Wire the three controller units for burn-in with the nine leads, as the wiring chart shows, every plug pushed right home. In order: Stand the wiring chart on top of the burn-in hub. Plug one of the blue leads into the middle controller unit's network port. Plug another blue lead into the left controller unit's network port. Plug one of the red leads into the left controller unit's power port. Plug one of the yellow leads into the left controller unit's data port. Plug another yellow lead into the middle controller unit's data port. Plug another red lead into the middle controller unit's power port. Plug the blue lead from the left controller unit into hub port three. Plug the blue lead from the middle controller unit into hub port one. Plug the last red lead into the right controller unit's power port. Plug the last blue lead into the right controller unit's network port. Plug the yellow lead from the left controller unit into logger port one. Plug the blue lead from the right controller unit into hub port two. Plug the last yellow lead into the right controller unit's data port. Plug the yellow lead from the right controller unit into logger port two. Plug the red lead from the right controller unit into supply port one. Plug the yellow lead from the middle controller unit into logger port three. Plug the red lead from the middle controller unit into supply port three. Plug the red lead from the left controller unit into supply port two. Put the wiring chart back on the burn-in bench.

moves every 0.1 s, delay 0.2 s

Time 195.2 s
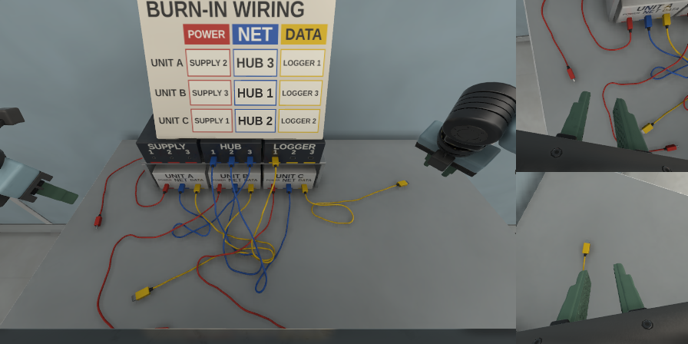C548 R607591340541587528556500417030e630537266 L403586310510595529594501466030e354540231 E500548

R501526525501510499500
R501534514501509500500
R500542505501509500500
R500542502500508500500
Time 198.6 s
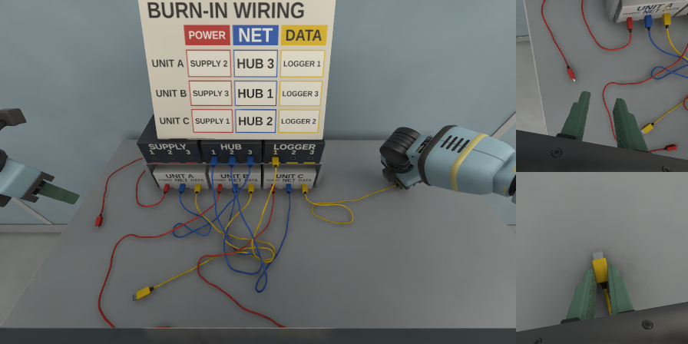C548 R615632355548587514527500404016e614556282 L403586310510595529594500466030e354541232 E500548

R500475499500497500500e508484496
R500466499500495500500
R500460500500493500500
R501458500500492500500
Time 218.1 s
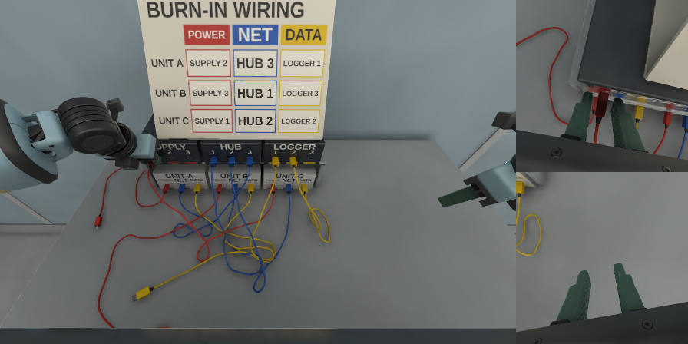C548 R596586309489595529594500534030e645540230 L428600348500587549600500500025e371547270 E500548

R486501498500496500500 L500492494499500500500
R475501495501493500500 L499486489499501500500
R465501493501490501500 L497482484498503500500
R456501491501487501500 L491480478497505501500
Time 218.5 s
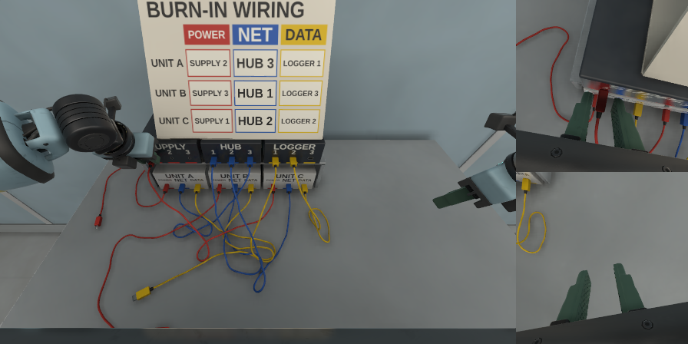C548 R590586308488595529592500540030e644539233 L428596346500588548600500500025e370545269 E500548

R450502491502485501500e493493527 L485482472496507501500
R449502490502485501500e490492531 L478488467495509501500
R449501490501485501500e489494534 L472493463494510501500
R449502490501485501500e486494537 L470496460493511501500
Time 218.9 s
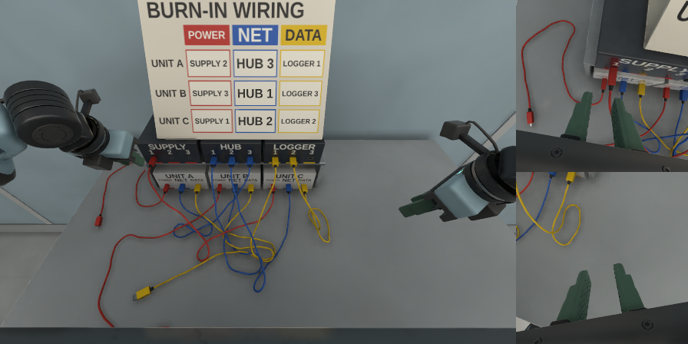C548 R569588305480594528581500558030e641537244 L422589334504590543599501489025e363542259 E500548

R449501490501486502500 L469494461494512501500
R450502490501485502500 L471496464494511501500
R450503490501485502500 L475497469494509501500
R449502490501485502500 L483498478496506501500
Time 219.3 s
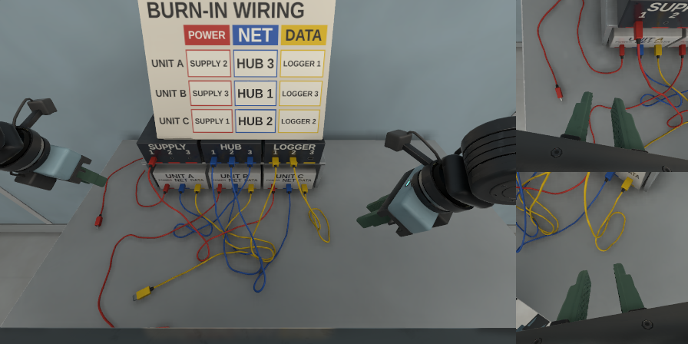C548 R546588300473593524566500575030e633535262 L409587317509594534596501472025e355541239 E500548

R449502491501485502500e466496540 L489499487497504500500
R450502491501485501500e464494538 L495500494498502500500
R450502490501485501500 L498500498
R449502490501485502500
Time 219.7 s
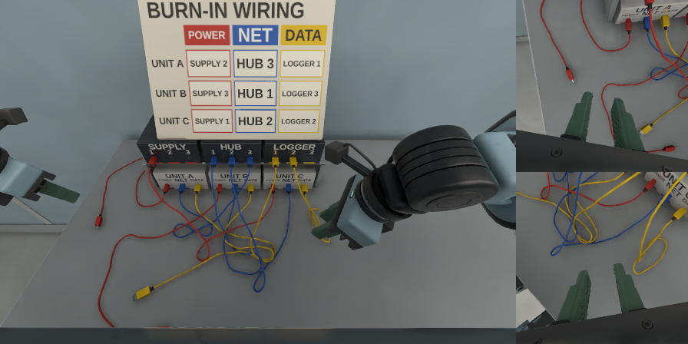C548 R521589296465592518545500590030e618534280 L403586310511595529594500466025e354540232 E500548

R450502491501485502500
R450502490500485502500e455501526
R449501490500486502500e454500523
R449501491501486502500e453503519
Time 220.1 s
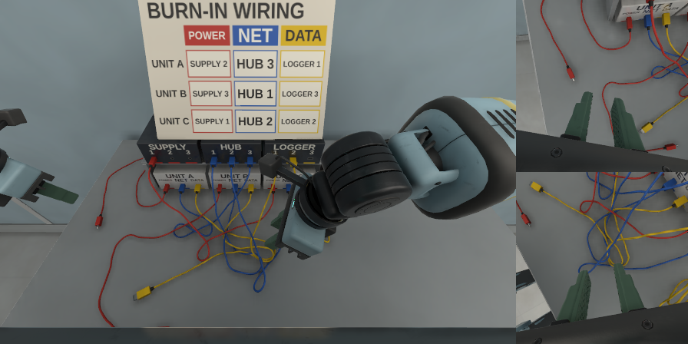C548 R501590292460591511526500597030e598534293 L403586310511595529594500466025e354540231 E500548

R449501490500485503500e454504514
R450502490500485502500
R450503491500485502500
R452506491500485502500
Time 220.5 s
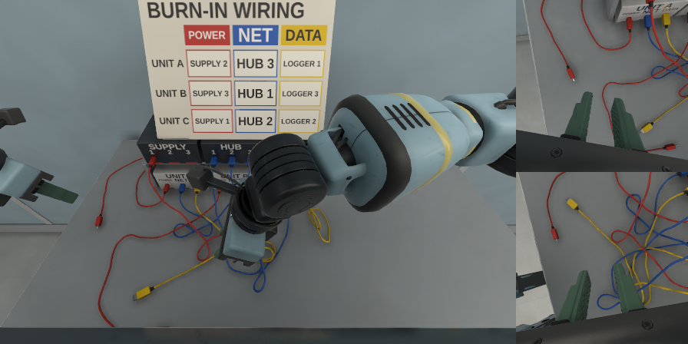C548 R475591287456590500500500600030e577536300 L403586310511595529594500466025e354540232 E500548

R454510491500485502500
R459519492500486502500
R464527493500486502500
R468534494500485502500e469525496
